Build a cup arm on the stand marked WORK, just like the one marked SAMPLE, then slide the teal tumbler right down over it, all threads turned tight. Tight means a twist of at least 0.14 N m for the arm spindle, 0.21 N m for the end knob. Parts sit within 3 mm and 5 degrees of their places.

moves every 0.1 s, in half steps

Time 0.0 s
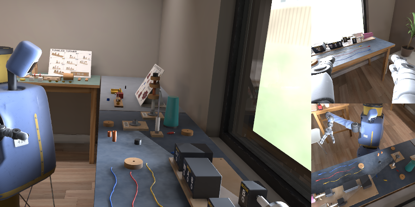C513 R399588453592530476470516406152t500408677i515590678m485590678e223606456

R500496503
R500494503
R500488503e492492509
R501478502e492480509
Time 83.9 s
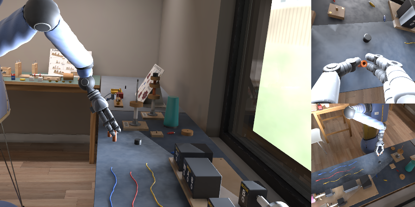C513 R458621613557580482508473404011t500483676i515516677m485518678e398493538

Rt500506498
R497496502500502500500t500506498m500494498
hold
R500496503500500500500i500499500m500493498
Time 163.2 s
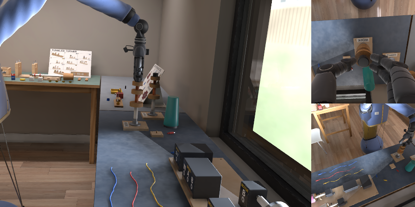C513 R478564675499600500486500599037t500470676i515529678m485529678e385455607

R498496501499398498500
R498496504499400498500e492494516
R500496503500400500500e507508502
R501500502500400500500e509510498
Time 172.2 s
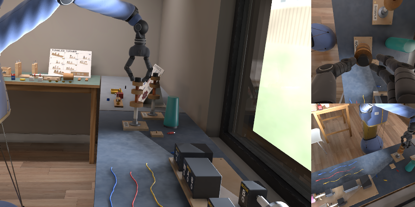C513 R478565675499600500598501519047t500470676i515547680m485530678e397467597

R495492504499392498500i500485499e475470526
R498494501499390498500i500483499e475472526
R502496499500390500500
R502496499500392500500e476474528
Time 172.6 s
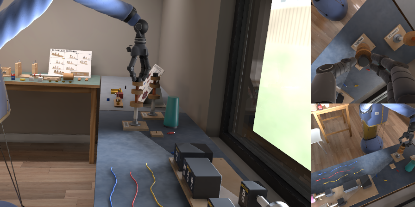C513 R478565675499600500554500584038t500470676i515530678m485530678e391460602

R501496502500392500500
R500494503499390498500
R498496504499392498500e474478535
R500496503500396500500
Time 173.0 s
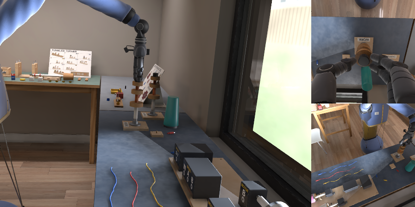C513 R479564675500600499479501598037t500470676i515529678m485530678e384454609

R498496504500412500500e492494516
R500498503500428500500e505504504
R497500502500454500500
R497498502
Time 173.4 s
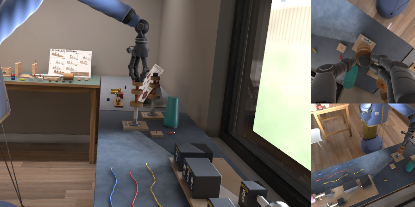C513 R479565675500600499438500579037t500470676i515529678m485530678e382452611

hold
R497496502
Ri500497500m500498500
Rt500504501i500494500m500495500e512512496
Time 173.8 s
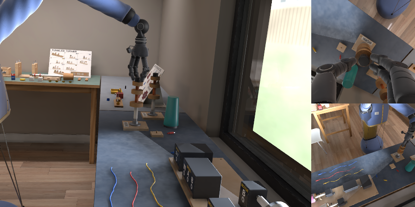C513 R479564675500600499439500579036t500470676i515528678m485529678e382452611

Rm500495500
Rt500505500i500494499m500495500e515514494
Rt500506500i500494500m500495500
R498498501500502500500t500506500i500498500m500495500e518516494
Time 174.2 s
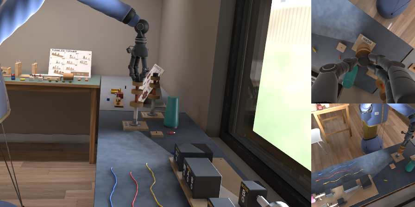C513 R479564675500600500439500579025t500476677i515523679m485522678e384453609

Rt500501500m500495500e518516494
Rt500499499i500499499m500495500e518518494
R498498504499500498500t500504498i500496498m500498499
R497500502494504495500t500517494i500487496m500491496e513514508
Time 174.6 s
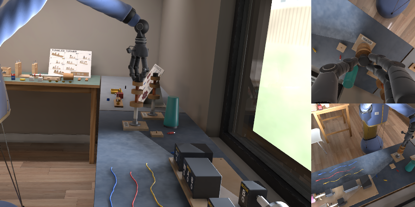C513 R479565676500600499440501580023t500476676i515523678m485520678e386455607

R495500504487508490500t500528489i500479493m500483493e514514519
R495504504488510491500t500532485i500474490m500478490e517518520
R497506502492512496500m500478491e518522511
R498508501508514507500e540540467
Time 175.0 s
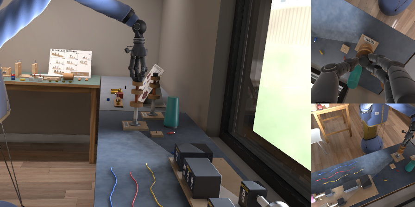C513 R479565676504600493446508584019t500478676i515521677m485518677e388457609

R502510499525514516500m500479492e564566415
R501510494526514515500i500477491m500480492e556564415
R499510498513514508500
R495508506492514496500t500528487i500474490m500477490
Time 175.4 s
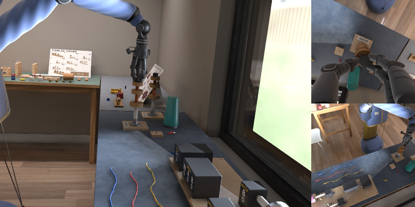C513 R479565675497600506454493589018t500480675i515523678m485519678e396466595

R493508510473514488500
R494506509473516488500
R498508507485516494500m500479492
R499508498507516502500i500477492m500482493
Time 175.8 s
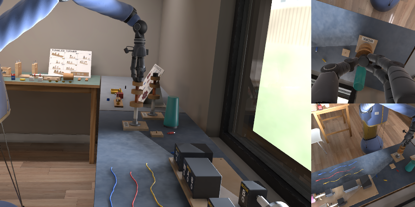C513 R479565676503600493463507593018t500478676i515520677m485516676e394464605

R501508494527516510500
R500506493527516510500
R498506497514516505500
R496508508492516499500i500474489m500478490
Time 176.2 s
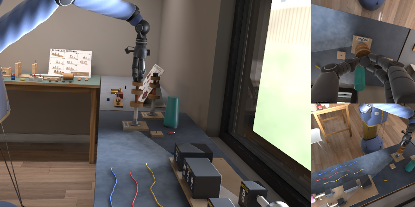C513 R479565675498600506473494596018t500481675i515523679m485519678e398468593

R494508512472516493500
R496506511472516493500
R498506507485516496500i500476491m500480492
R499506498507516500500
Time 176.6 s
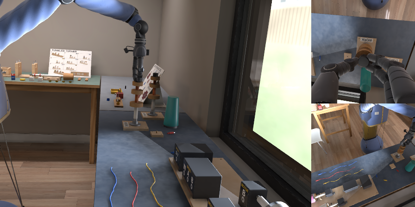C513 R479565676501600493481507598018t500478677i515520677m485517676e396466606

R500506493528518504500e519522406
R500506493530518503500
R499506498516518501500
R498508507494516499500e504504522
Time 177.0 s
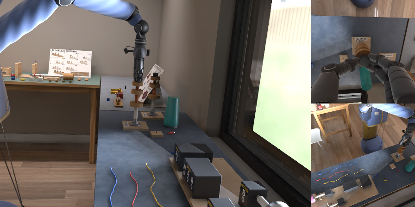C513 R479565674500600506491494599018t500480675i515523679m485519678e398468591

R498508511474516499500i500474489m500477490e495492594
R497506512472518499500e499500603
R498506507482518499500i500476490m500479491e507512560
R499506498504518499500t500531485i500478492m500482493e510512483
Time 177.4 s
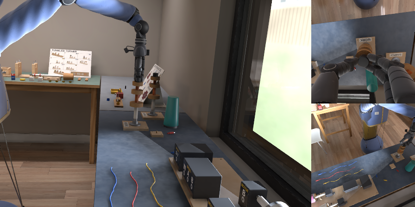C513 R478565675500600492500508600019t500477677i515520677m485517676e396467606

R500506493526520498500e506508408
R498502491526520498500e501502412
R499494498504518499500m500479491
R500490507490516500500t500528487i500475490m500476490
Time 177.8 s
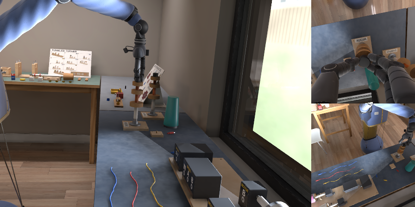C513 R478565675500600502510498599019t500479676i515521678m485520678e396466596

R500490510
hold
Rt500530486i500479491
hold
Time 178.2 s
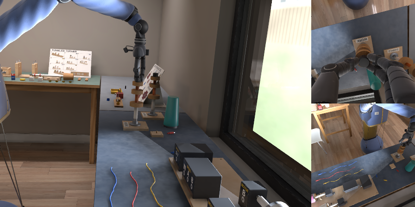C513 R478565675500600500513500599019t500479676i515520678m485520678e395465598

R502494503494506499500
R502496503486512501500
R502498506484514502500
R502502503488516501500
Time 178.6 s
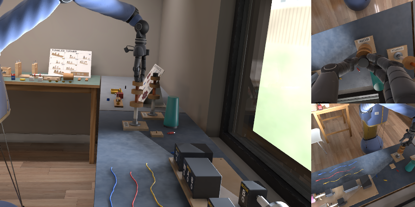C513 R478565675498600493518508598019t500478677i515519677m485519677e395465607

R503504498504516499500e506506485
R502506493522516493500e504502412
R501508492530516490500e503506380
R501506494521518494500e506512418
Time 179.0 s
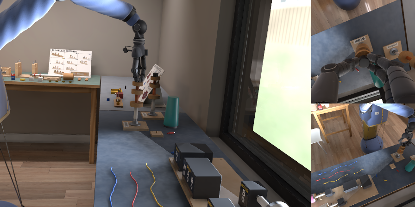C513 R478565674502600506527494596019t500480676i515520678m485522678e394464594

R504508502504518499500m500474489
R506508508484518505500e518518564
R504508509473518510500t500529486i500477490m500475490e522528613
R503506508479516508500
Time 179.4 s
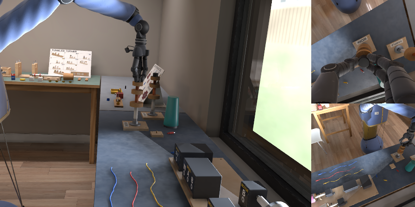C513 R478565675497600495537506593019t500478676i515519677m485519677e396466603

R501506502491516502500e506510535
R500506493511516494500e501498452
R498506491525516486500e496496388
R498506494525516486500e498502394
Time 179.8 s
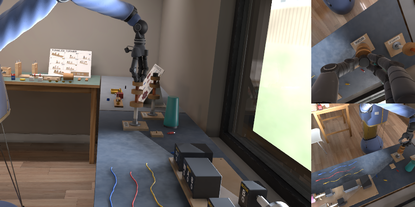C513 R478565674502600504544496589018t500480675i515522678m485520678e395465597

R499506498514518492500
R502506506497518502500t500527488m500476490e514514515
R504508509480518513500e523524588
R503506510476518515500t500528487m500477490e523528615
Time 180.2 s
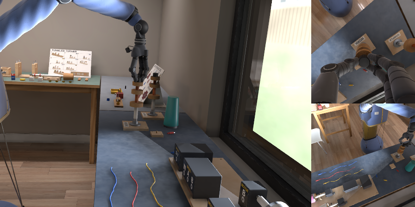C513 R478565675498600498552503585019t500478676i515520677m485518677e396466599

R500506507484518509500e516522578
R499506498497518500500t500532485i500479492m500480492e503508508
R498506491513518488500e497494430
R498506491523516480500e493492383
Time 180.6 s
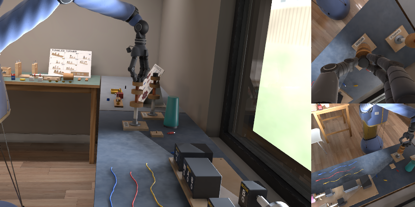C513 R478565675501600500561500580019t500478676i515519677m485520677e396466601

R500506493519516486500t500531485i500479492m500478491e496500408
R502508499509518496500t500529486i500477490m500475489
R506508505493518508500e519522536
R508508504479516518500e529534603
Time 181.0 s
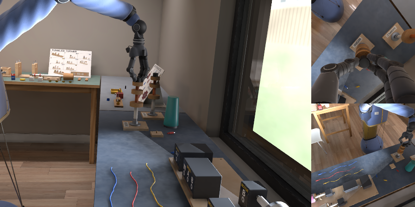C513 R477565675500600501567499574018t500479675i515519677m485521678e396466595

R506506505480516517500t500529487i500478491m500476490e524532602
R504506502490518510500e511518554
R501506492505518494500e500498470
R499506488517518480500e490486400
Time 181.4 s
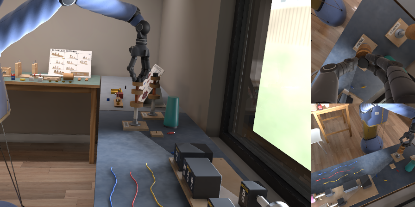C513 R478566676496600496573505568019t500477677i515516676m485519677e397468603

R499502488517518480500e488486404
R502496493505518496500
R506492501495516506500t500529486i500478490m500474489
hold
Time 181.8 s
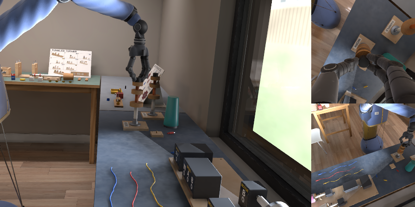C513 R478565675500600500579500561019t500478676i515518677m485520678e395465598

R500490500498506501500
Rt500531485m500478491
R500492497
Rt500518493i500487495m500487495
Rt500502500i500499500m500499500
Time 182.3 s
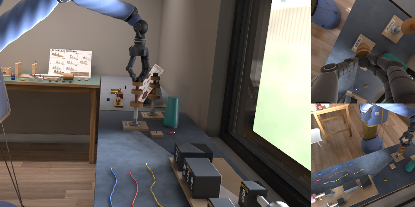C513 R478565675500600500580500561019t500478676i515519677m485520678e395465598

Rt500499500i500501500m500501500
Rt500498500i500502500m500502500
Rt500497499i500502499m500503499
Rt500494499i500507499m500507500
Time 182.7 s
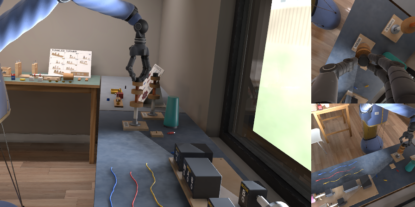C513 R478564675500600500580500560026t500475677i515523678m485522678e395465598

Rt500485499i500517499m500515500
Rt500479500i500528499m500522501
Rt500475500i500528500m500526500
Rt500474500i500525500m500527500
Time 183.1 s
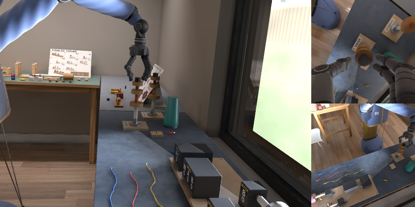C513 R478564675500600500580500559061t500458676i515543678m485539678e395465598

Rt500482500
Ri500508500
Rt500497500
hold
hold
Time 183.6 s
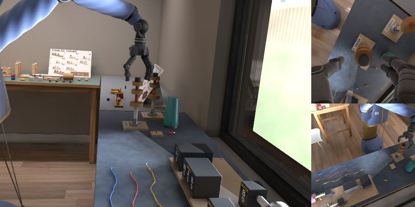C513 R478564675500600500580500559104t500436677i515562678m485562678e395465598

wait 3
R497494502499496498500
R497490502499484498500
R497482502499466498500
R497468502499446498500e478476521
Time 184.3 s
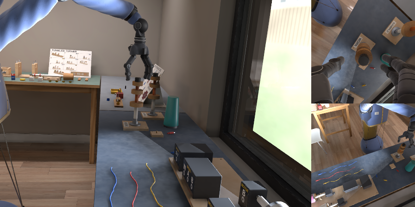C513 R478563675500600500573500569104t500436677i515562678m485562678e394463599

R500452503499428498500e466464531
R505440504498418494500e458458534
R514452505497408490500e461462532
R521484504495402486500e473476518
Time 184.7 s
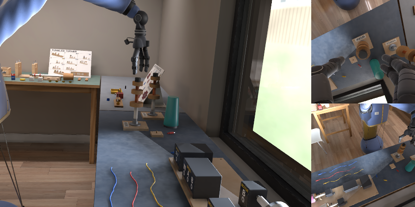C513 R480553675504600500522499597104t500436677i515562678m485562678e385454605

R529514506492396483500e484486509
R532524506491394482500e487488502
R529524506491394482500e486488501
R526522508488392481500e489490498
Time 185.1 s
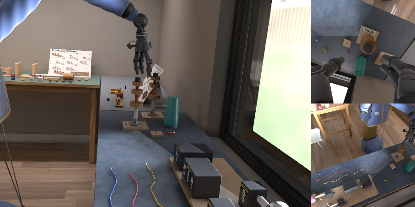C513 R487557676515599502449506586104t500436677i515563678m485562678e380450607

R528520507486394478500e500498490
R529522508485396476500e510508480
R529526506483396478500e517516472
R529526506482398476500e521518472
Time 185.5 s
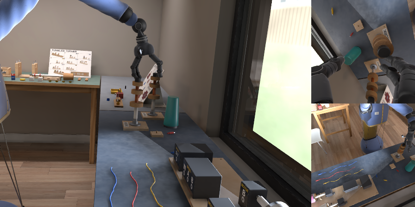C513 R493561679526596508406523526108t500436677i515572676m485562678e380450605

R532534493478398474500i500489502e523520468
R539548478474396469500i500481505e525522464
R550558467474392462500i500470508e525524456
R498500507512536503500t500498500i500456512m500502500e498500504 B500500501
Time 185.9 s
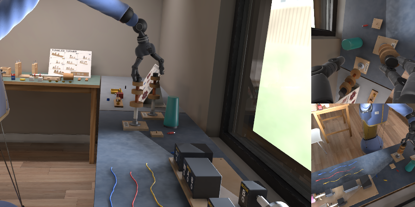C513 R495561683527596512410530468119t500436677i515597667m485559678e383453605

R508502497502498496500i500449512m500509500 B500500500
R506500495504498495500t500499500i500442511m500510500
Ri500439508m500512499
Ri500433506m500513499
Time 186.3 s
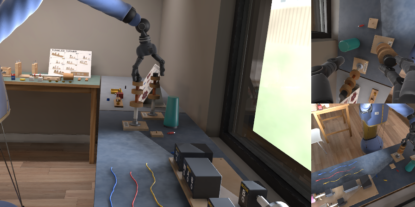C513 R494561682522597510407524472118t500435677i515593671m485556679e383453606

R508500497i500429504m500515499
R509502498i500428503m500517499
R509504498i500427501m500519498
R507504500i500427500m500522497
